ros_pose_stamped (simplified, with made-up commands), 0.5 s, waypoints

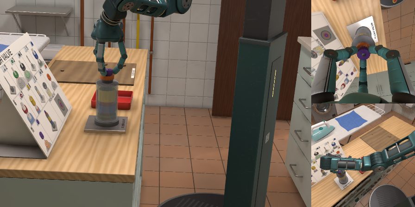R 235 470 192, 0 0 -100, -93 38 0, 30, tips 0 -24 152, 21 12 154, -20 12 154. Base. Camera -610 1795 618, 43 -84 -32, -88 -46 4
pose: {position: {x: 0.2348, y: 0.4704, z: 0.1917}, orientation: {x: -0.558, y: 0.830, z: -0.003, w: 0.000}}
gripper: {position: 0.0305}
thumb: {thumb_x: 0.0000, thumb_y: -0.0236, thumb_z: 0.1517}
index: {index_x: 0.0207, index_y: 0.0119, index_z: 0.1535}
middle: {middle_x: -0.0200, middle_y: 0.0116, middle_z: 0.1535}
base: {forward: 0.0000, left: 0.0000, turn_left: 0.000}

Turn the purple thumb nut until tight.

pose: {position: {x: 0.2345, y: 0.4707, z: 0.1915}, orientation: {x: -0.563, y: 0.827, z: -0.003, w: 0.000}}
gripper: {position: 0.0412}
thumb: {thumb_x: 0.0000, thumb_y: -0.0282, thumb_z: 0.1527}
index: {index_x: 0.0257, index_y: 0.0149, index_z: 0.1525}
middle: {middle_x: -0.0250, middle_y: 0.0145, middle_z: 0.1524}
base: {forward: -0.0001, left: 0.0000, turn_left: 0.000}
